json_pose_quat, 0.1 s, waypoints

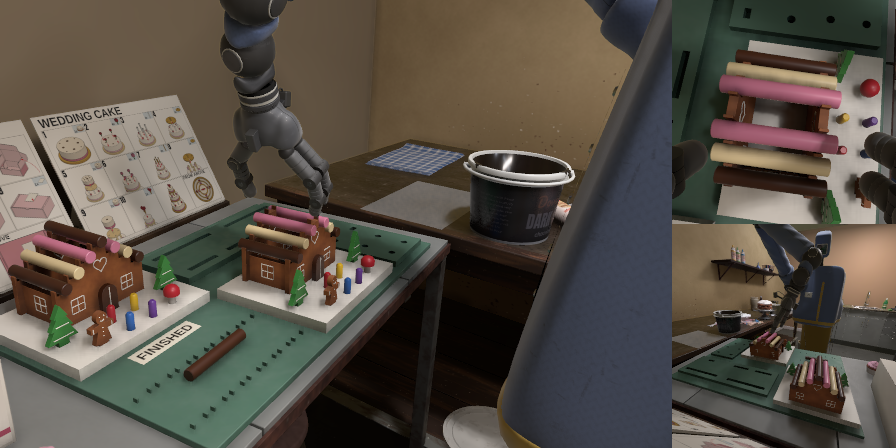R 658 -65 197, 11 -38 -92, -97 -25 -1, 111, tips 0 -66 177, 15 67 178, -15 67 178. Camera 13 620 503, 57 -74 -36, -78 -62 4
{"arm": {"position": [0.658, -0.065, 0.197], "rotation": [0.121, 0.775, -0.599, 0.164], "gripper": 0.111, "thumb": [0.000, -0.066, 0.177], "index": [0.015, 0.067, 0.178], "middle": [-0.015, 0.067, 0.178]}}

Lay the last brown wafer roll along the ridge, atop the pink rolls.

{"arm": {"position": [0.636, -0.015, 0.180], "rotation": [0.106, 0.776, -0.603, 0.149], "gripper": 0.094, "thumb": [0.000, -0.062, 0.177], "index": [0.015, 0.052, 0.178], "middle": [-0.015, 0.052, 0.178]}}
